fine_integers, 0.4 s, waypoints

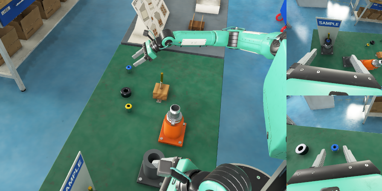R 728 -390 82, 75 27 -60, 34 -94 1, 56. L 486 390 362, 71 -18 -68, -21 -98 3, 110. Base. Camera 429 635 943, 17 -66 -73, -97 -23 -2
72839,-38972,8161,-26454,-4667,-13205,5618,48624,39011,36172,27662,-2775,11928,11000,0,0,0

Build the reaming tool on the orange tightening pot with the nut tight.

76150,-37826,4422,-26455,-4675,-13205,5618,48633,39009,36174,27657,-2777,11944,11000,4,2,1
